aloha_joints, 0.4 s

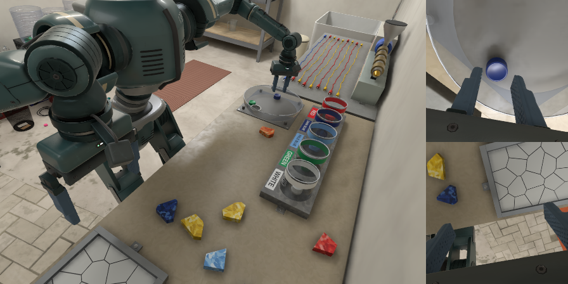R joints 108 88 -84 125 -75 109 -141, 305 -373 257, 0 0 -100, 1 -100 0, 110. L joints 68 99 -87 104 89 -71 -52, 309 532 55, 0 0 -100, -84 -55 1, 37. Torso joints 394. Base. Camera 571 -520 585, -37 68 -64, 85 53 7
[1.192, 1.725, -1.518, 1.810, 1.555, -1.248, -0.902, 0.33, 1.889, 1.542, -1.461, 2.190, -1.304, 1.911, -2.456, 1.00, 0.394, 0.000, 0.000, 0.000]

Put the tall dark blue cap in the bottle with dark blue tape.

[1.171, 1.707, -1.540, 1.792, 1.548, -1.208, -0.891, 0.33, 1.889, 1.540, -1.461, 2.189, -1.304, 1.911, -2.455, 1.00, 0.394, 0.000, 0.000, 0.000]
